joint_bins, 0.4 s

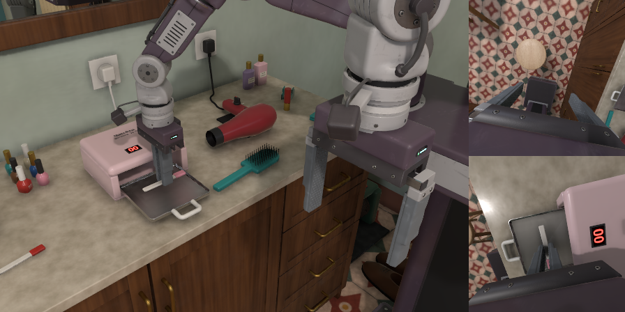R joints 46 59 83 0 37 -46, 369 -508 846, 0 0 -100, -1 -100 0, 11. L joints -29 26 90 0 63 29, 407 -7 1067, 0 0 -100, 0 -100 0, 110. Torso joints 704. Camera 764 195 1414, -55 -64 -54, -76 65 0

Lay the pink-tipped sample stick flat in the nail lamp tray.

128 139 123 128 122 128 1 128 128 128 128 128 128 255 128
